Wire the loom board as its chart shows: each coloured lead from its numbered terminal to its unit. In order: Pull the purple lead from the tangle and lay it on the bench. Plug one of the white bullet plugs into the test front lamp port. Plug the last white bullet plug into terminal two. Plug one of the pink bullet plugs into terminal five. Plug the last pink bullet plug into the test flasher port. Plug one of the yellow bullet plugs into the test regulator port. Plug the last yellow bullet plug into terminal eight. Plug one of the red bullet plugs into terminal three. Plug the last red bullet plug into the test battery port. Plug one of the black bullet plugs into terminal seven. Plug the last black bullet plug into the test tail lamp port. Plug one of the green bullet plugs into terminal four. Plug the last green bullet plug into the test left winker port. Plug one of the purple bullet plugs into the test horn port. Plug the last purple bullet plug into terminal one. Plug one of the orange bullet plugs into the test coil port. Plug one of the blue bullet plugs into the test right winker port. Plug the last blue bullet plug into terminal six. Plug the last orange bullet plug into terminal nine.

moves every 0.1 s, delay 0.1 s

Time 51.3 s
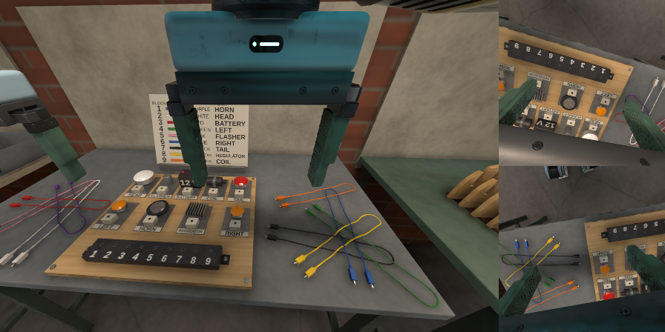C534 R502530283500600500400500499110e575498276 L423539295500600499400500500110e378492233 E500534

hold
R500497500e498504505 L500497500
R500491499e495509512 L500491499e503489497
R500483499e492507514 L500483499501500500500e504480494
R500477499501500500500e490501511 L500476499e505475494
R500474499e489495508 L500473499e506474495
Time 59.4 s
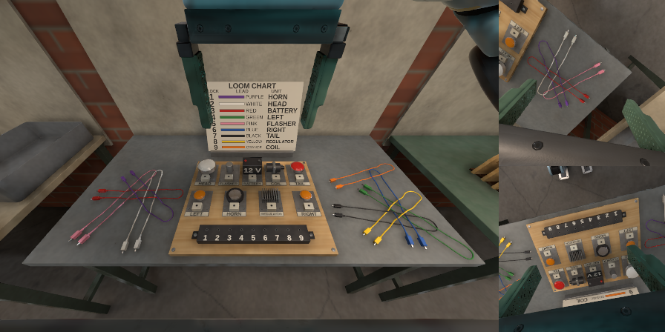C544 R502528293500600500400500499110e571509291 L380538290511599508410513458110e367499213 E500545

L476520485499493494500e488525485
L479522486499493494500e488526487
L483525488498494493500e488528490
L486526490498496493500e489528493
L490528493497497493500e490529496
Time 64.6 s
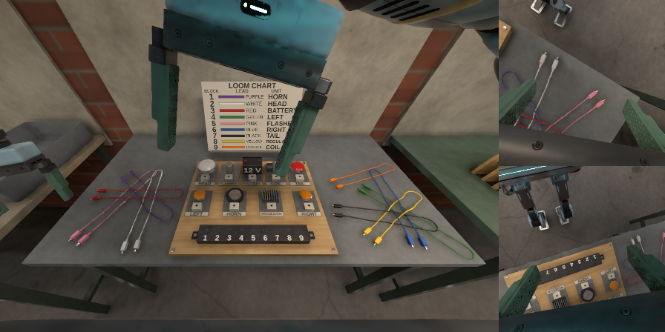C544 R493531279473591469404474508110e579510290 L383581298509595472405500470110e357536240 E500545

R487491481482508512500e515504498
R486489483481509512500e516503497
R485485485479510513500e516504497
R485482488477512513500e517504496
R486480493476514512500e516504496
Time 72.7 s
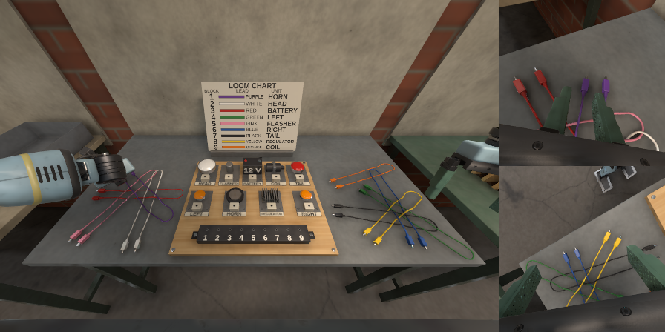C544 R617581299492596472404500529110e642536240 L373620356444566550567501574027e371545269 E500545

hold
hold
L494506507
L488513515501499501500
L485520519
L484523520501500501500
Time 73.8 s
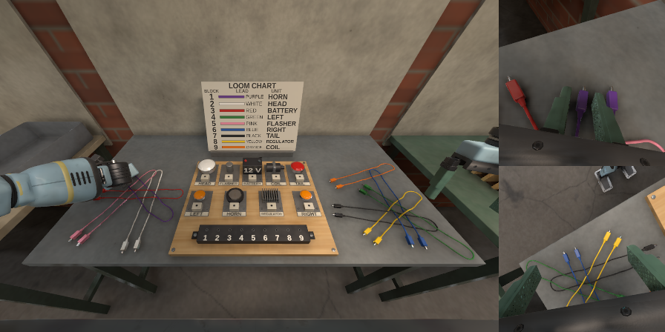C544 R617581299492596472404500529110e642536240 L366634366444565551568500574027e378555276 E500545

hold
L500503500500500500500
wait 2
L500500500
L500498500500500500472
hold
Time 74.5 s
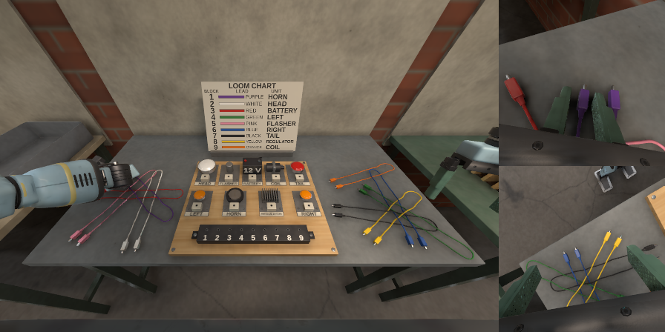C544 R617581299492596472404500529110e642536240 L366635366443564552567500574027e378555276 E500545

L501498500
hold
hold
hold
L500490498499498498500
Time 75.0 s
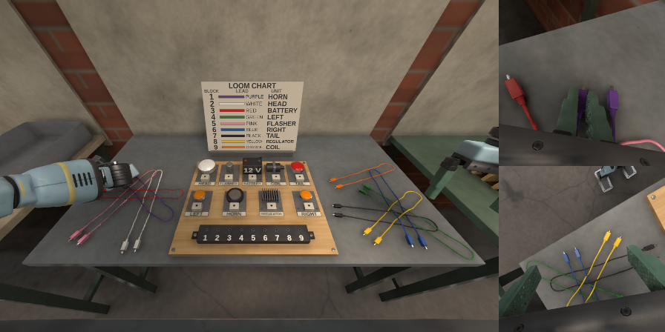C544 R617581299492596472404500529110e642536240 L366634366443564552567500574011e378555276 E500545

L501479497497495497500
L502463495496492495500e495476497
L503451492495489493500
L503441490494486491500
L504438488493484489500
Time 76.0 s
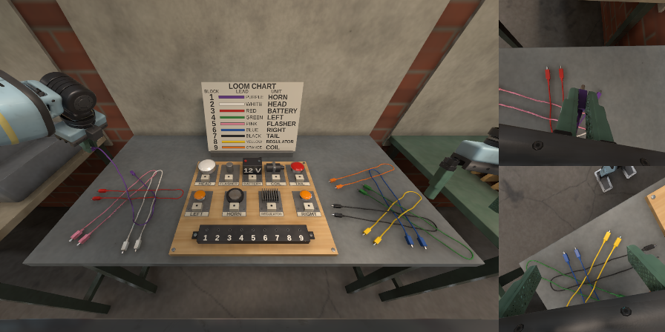C544 R617581299492596472404500529110e642536240 L370584356456589512524499597011e376533274 E500545

L510448486498477481500
L510449487499477481500
L510450488501477482500e508481501
L510449489503477482500e507478499
L510448489504477482500
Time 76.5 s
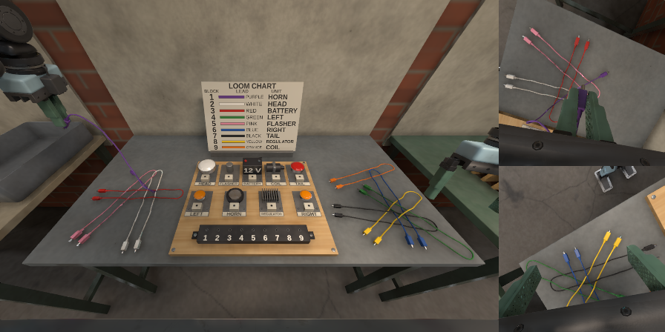C544 R617581299492596472404500529110e642536240 L375557348486599498481499598011e380523274 E500545

L510448490505477483500
L510449491507477483500
L509449492509477484500
L508447492510477485500
L508447492511478486500e493483481
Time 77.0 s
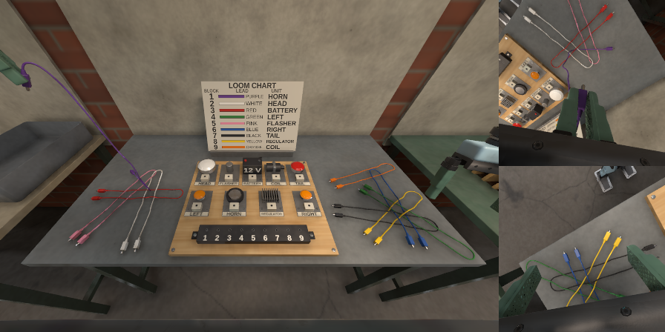C544 R617580299492596472404500529110e642536240 L381528343516598512441499581011e381513270 E500545

L508446493513477486500
L507446493514477487500
L506446494514478489500
L504446494515478490500
L504445494516477492500
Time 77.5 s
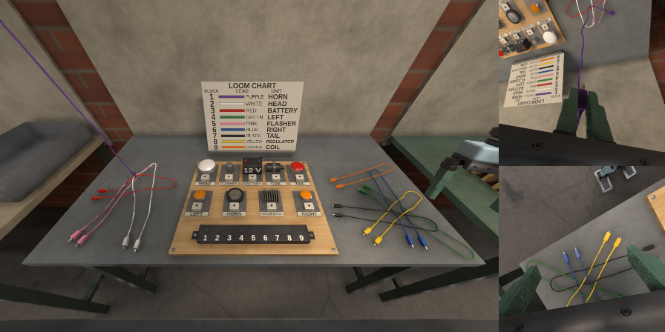C544 R617580299492596472404500529110e642536240 L384500340525586544413500550011e377506260 E500545

L503445494517477493500
L503446494517478495500e499495493
L502450493516479496500e502497500
L501456495514481498500e505496501
L501467496511486499500e505494500
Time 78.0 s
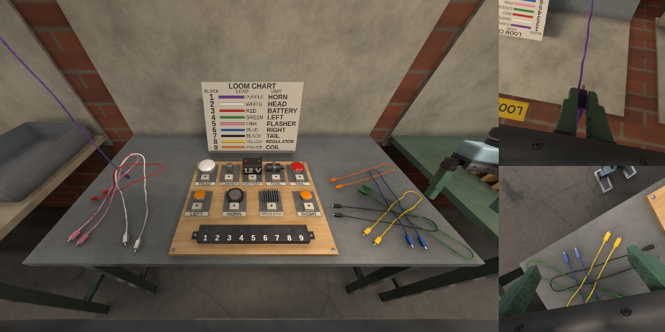C544 R617581299492596472404500529110e642536240 L386472336508566575401500511011e376502255 E500545

L501477497508491500500e503496501
L500490498e502499502
L500498500501499500500
L499501501
hold
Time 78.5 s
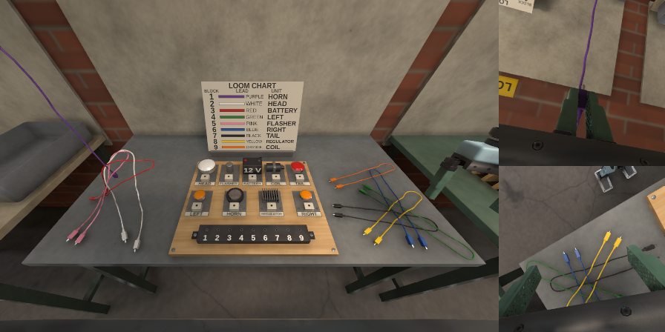C544 R617580299492596472404500529110e642536240 L386464335500558581400500499011e378501255 E500545

hold
hold
hold
hold
hold
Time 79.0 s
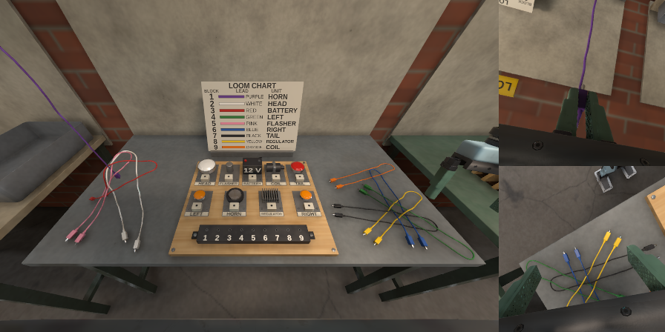C544 R617580299492596472404500529110e642536240 L386464335500558581400500500011e378500255 E500545

hold
hold
hold
hold
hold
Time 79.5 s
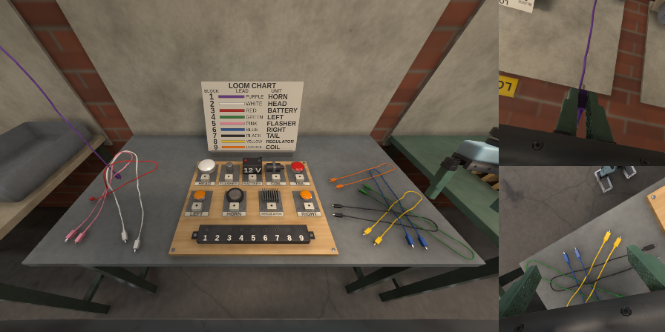C544 R617580299492596472404500529110e642536240 L386464335500558581400500500011e378501255 E500545

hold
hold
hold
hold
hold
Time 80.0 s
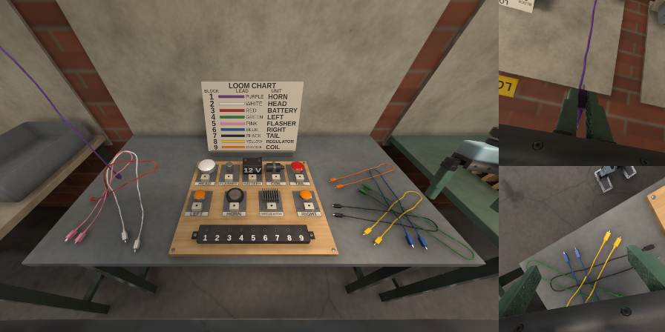C544 R617580299492596472404500529110e642536240 L386464335500558581400500500011e377501255 E500545

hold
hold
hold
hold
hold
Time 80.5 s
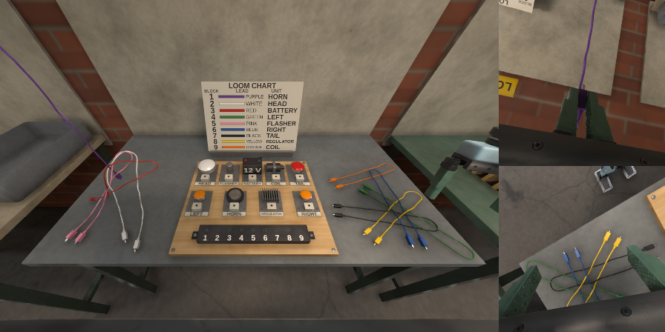C544 R617580299492596472404500529110e642536240 L386464335500558581400500500011e377501255 E500545

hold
L501548484483500500500
L501582472472500500500e475531492
L498527493493500500500e490512496
L498457516516501499500e511485504
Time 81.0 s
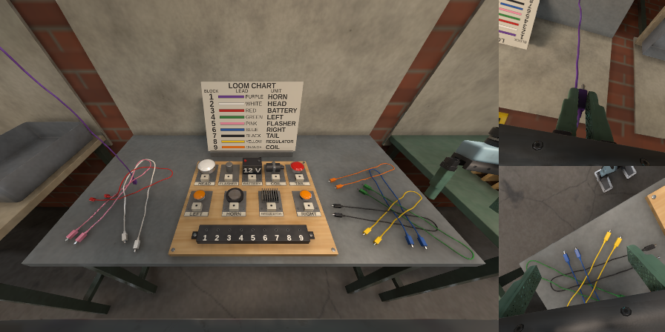C544 R617581299492596472404500529110e642536240 L386483329499574567400499499011e372507254 E500545

L503486503504501500500e504494502
L504545483483500501500e488516495
R499500500499500500500 L498514497496499500500e496505499
L496456517516500499500e512485504
L501486503504500500500e504494501
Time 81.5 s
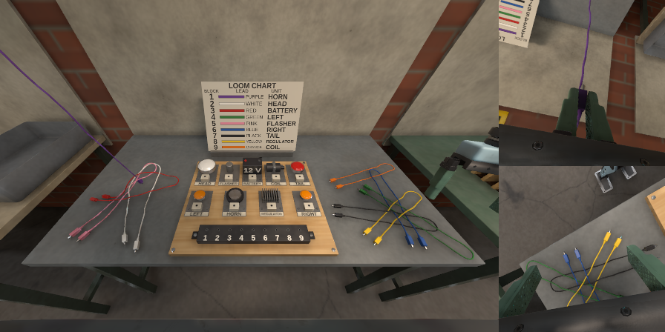C544 R617580299492596472404500529110e643536240 L386477331500569572400500500011e372508253 E500545

L504544482484500501500e488516496
L499513496496500500500e496506499
L496449520519500500500e514483505
L500443520520500500500e515481505
L503476508
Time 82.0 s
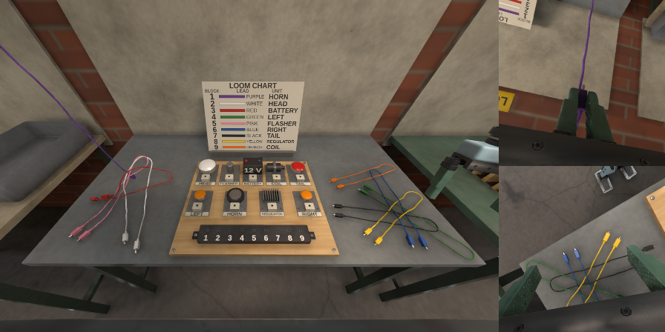C544 R617580299492596472404500529110e642536240 L386469334500562579400500500011e375504254 E500545

L500496502503500501500
L497501501501500500500
hold
hold
hold
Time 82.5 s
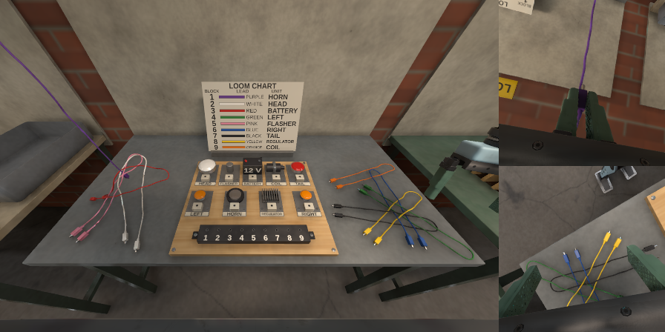C544 R617581299492595471404500529110e642536241 L386466335500558581400500500011e376503255 E500545

hold
L500500500
hold
L501500500
hold
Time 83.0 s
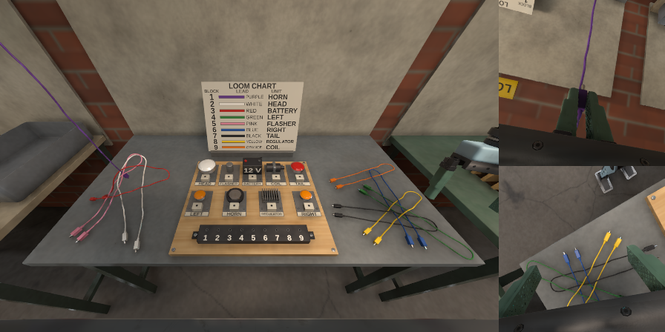C544 R617581299492595472404500529110e642536241 L386466335500558581400500500011e376503255 E500545

hold
hold
L503494499504500500500
L508488498509500500500
L512481497514500500500e495507501
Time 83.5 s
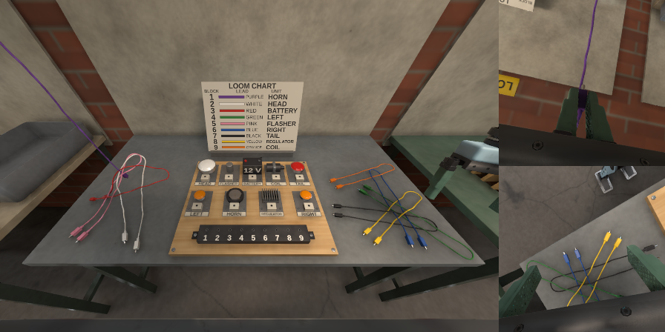C544 R617581299492595471404500529110e642536240 L387465335500555584400500500011e376503255 E500545

L515476497517500500500e496511505
L516473497518500500500e497511506
L516472496519500500500
L516473496519499500500
L516473495519500500500
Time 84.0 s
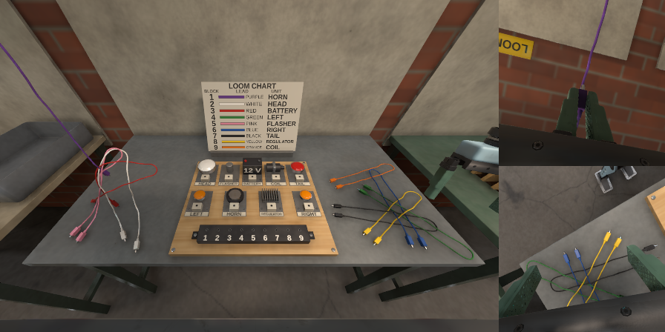C544 R617581299492595472404500529110e642536240 L395452333500526597400500500011e373508256 E500545

L516472495519500501500
L515474496519500501500
L513479496515500500500
L509485497511500500500
L505492498
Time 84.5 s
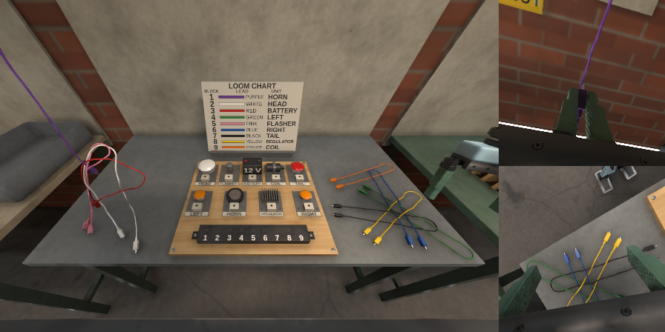C544 R617581299492595471404500529110e642536241 L403439331500495600400500500011e372510257 E500545

hold
hold
hold
hold
hold
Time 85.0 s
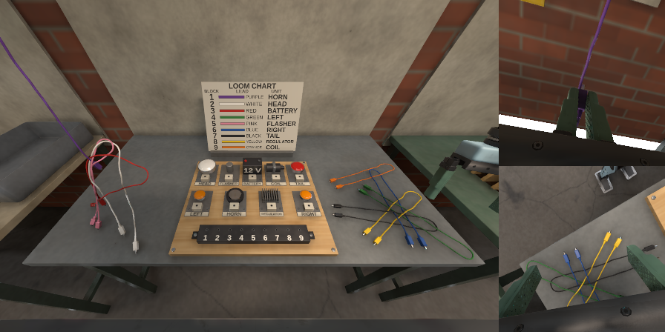C544 R617581299492595472404500529110e642536241 L404438331500492600400500500011e372511257 E500545

L499500500
hold
hold
hold
hold
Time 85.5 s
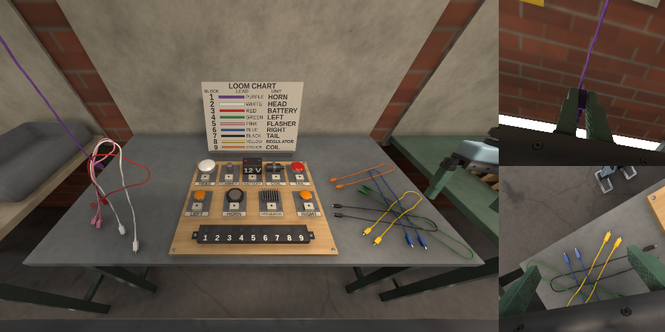C544 R617581299492595472404500529110e642536241 L403438331500492600400500500011e372511257 E500545

L501500500
L502500500 B500501500
L504500500 B500503500
L504500500 B500504500
L504500500 B500506500
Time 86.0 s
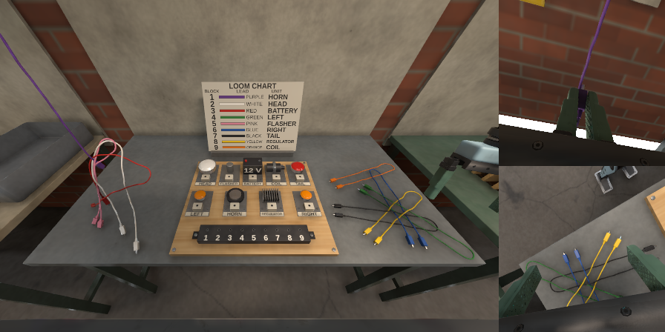C544 R617581299491595472404500529110e642536241 L405438331500492600400500500011e372510257 E500545

L506500500 B500507500
L508500500 B500508500
L509500500 B500508500
L511499501e503496500 B500510500
L511499501 B500511500
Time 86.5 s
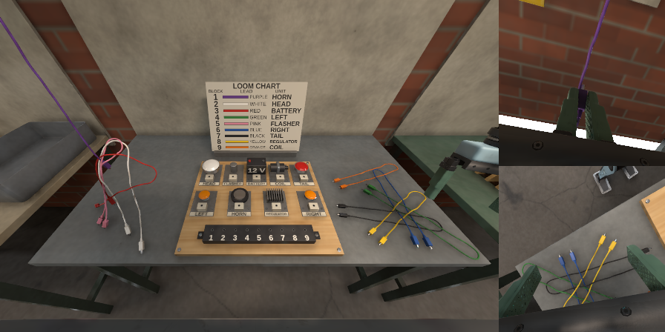C544 R617581299492595472404500529110e642536241 L409438331499492600400500499011e374509258 E500545

L511500500 B500512500
L512500499 B500512500
L514500500 B499513500
L515499501 B499514500
L515499500 B500515500
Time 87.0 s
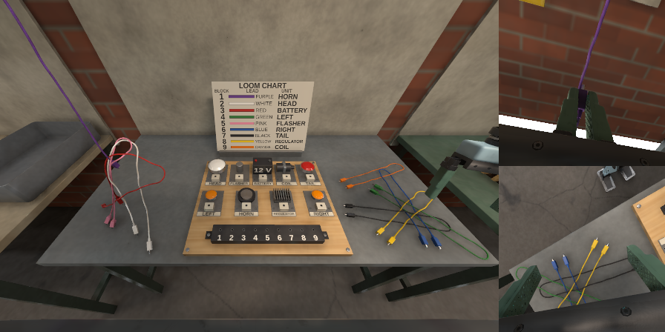C544 R617580299492595472404500529110e643536240 L415438331499492600400500499011e376507259 E500545

L515500500 B500516500
L515501501 B500516500
L516500500 B500517500
L518499499 B500517500
L517500500 B500517500
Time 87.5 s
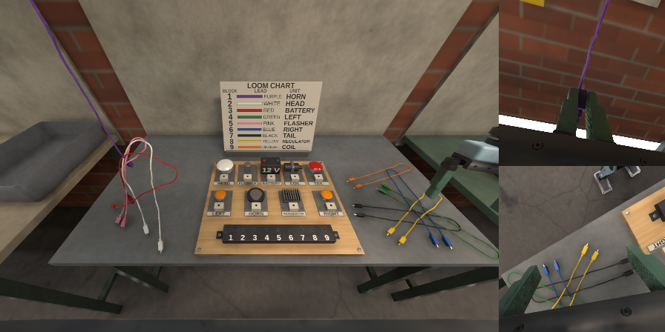C544 R617580299492595471404500529110e643536240 L424437331499492600400500499011e380505262 E500545

L517500501e506494502 B500517500
L518500501 B500517500
L517500500 B500517500
L518500500 B499517500
L517499500 B499517500
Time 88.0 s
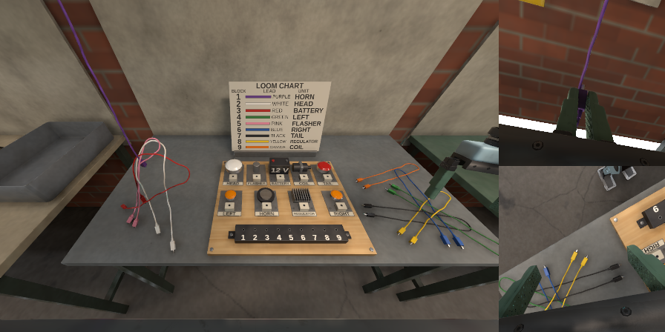C544 R617581299492595471404500529110e643536241 L433438331499492600400500499011e385501264 E500545

L517499500 B500517500
L516500500 B500516500
L516500502 B500516500
L515500501 B500515500
L514500499 B500514500
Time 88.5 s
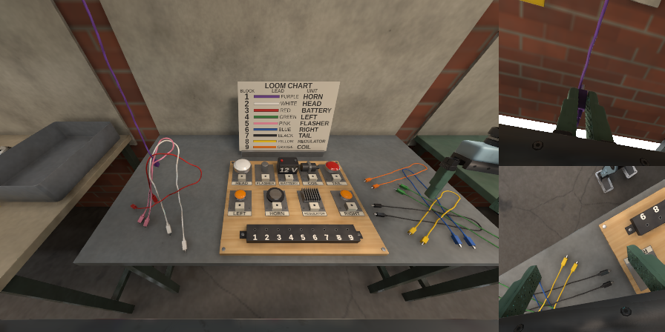C544 R617581299492595471404500529110e643536240 L442438331499492600400500499011e390499267 E500545

L513500500 B500513500
L514499500500501500500 B500513500
L513499501e506495500 B500512500
L511500500 B500511500
L511500499 B500510500
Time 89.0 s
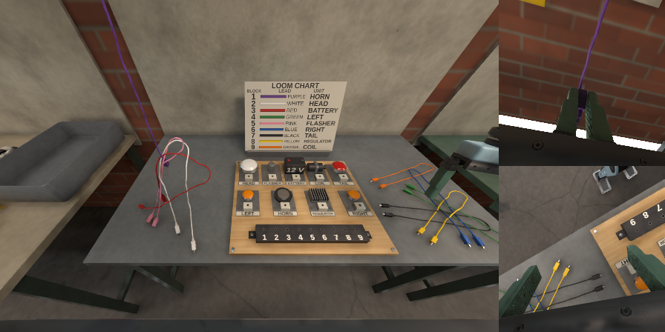C544 R617580299492595471404500529110e643536240 L449437331500492600400500500011e394496268 E500545

L510500500 B500510500
L508500501 B499508500
L506500501 B499507500
L506499499 B500506500
L505500499 B500504500
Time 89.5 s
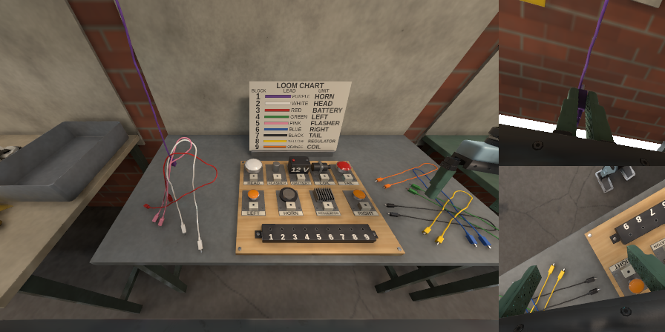C544 R617580299492595472404500529110e642536241 L453437331500492600400500500011e396495269 E500545

L503500501 B500503500
hold
hold
L500500500
hold
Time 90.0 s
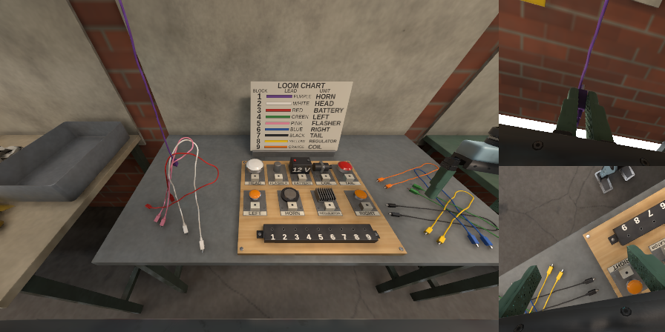C544 R617580299492595472404500529110e642536240 L454437331500492600400500500011e397494270 E500545

hold
hold
R492499501499503500480
R482498502497506501500
R467497504495509502500
R455496505493513503500
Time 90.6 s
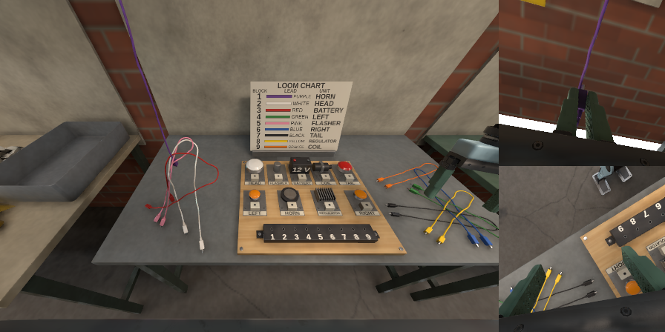C544 R613580299490595470406500533091e641535242 L454437331500492600400500500011e397494270 E500545

R445494506492517505500
R439493507491519506500e486489526
R435493508491519506500e485488526
R434493509491520507500e485492525
R434493510492520508500e485494523
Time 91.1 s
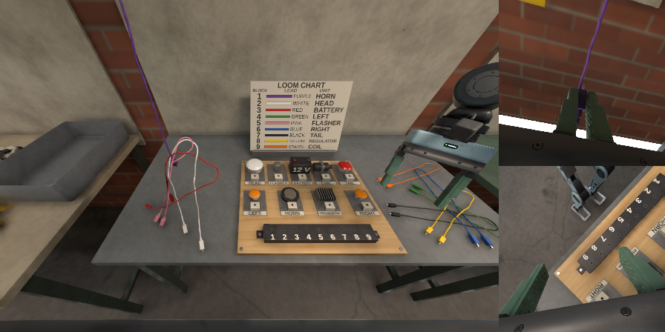C544 R584577303472588462420501560090e635530255 L454437331500492600400500500011e397494269 E500545

R435495510493520509500e486497521
R434497510493520510500e486500520
R434500511494521510500e487501518
R435504511495521510500e488504517
R435505512496521511500e487505517
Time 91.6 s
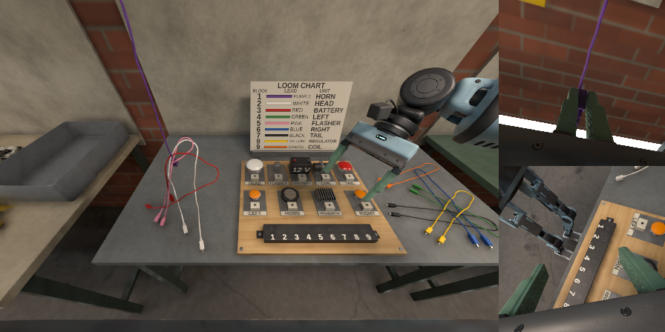C544 R549575308446577465447501585090e627529267 L454438331500492600400500500011e397494270 E500545

R436510512496521512500e487509517
R438514513497520512500e485509518
R438517514498520512500
R439519514499521512500
R441522514500521512500
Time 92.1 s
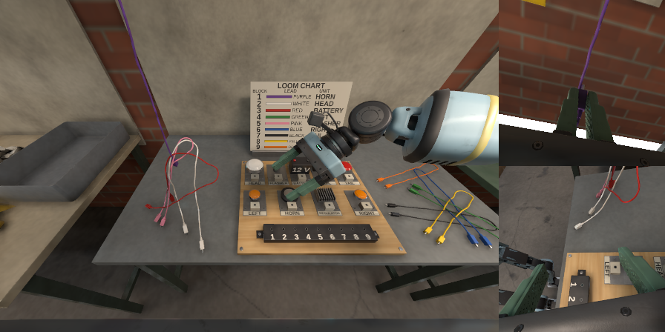C544 R515581315423561485481501598090e618533277 L454438331500492600400500500011e397494270 E500545

R441522514501521512500
R442522514502520511500
R443520514503520511500
R449518513503518510500e446494525
R458516511504515509500
